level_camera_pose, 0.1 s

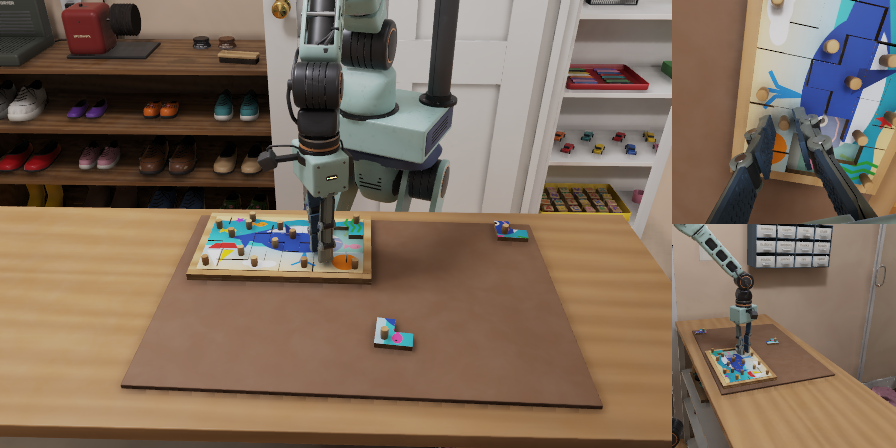R -26 570 831, 0 100 -1, -40 1 92, 24. Base. Camera 618, 0 54 84, 100 0 0
R493643458500600499460501592024 B500500500

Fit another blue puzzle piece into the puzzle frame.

R493639458
